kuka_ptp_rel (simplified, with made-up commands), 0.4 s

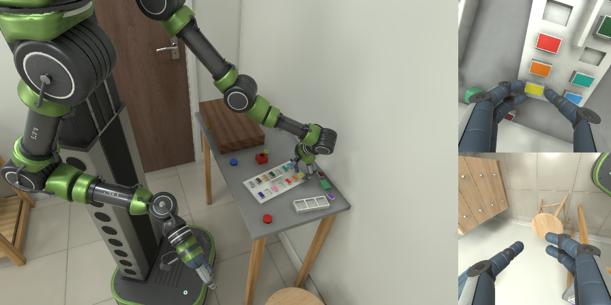R joints -2 -42 122 -66 -44 -83, 332 -308 914, 47 -17 -87, -50 76 -42, 34, tips 0 -26 145, 12 25 146, -12 25 146. L joints -4 35 37 -24 -102 -31, 602 235 827, 8 4 -100, -78 62 -4, 30, tips 0 24 145, 12 -25 146, -12 -20 146. Torso joints 738. Base. Camera 431 -625 1700, -12 72 -68, 98 18 2

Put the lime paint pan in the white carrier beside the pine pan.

R: GRIP(34.0)
L: PTP_REL {A1 0.04, A2 -1.14, A3 2.95, A4 -0.43, A5 -1.46, A6 -1.25}
L: GRIP(33.7)
L: SET_thumb({thumb_x 0.0, thumb_y 1.5, thumb_z 0.0})
L: SET_index({index_x 0.0, index_y 1.0, index_z -0.1})
L: SET_middle({middle_x 0.0, middle_y -2.5, middle_z 1.0})
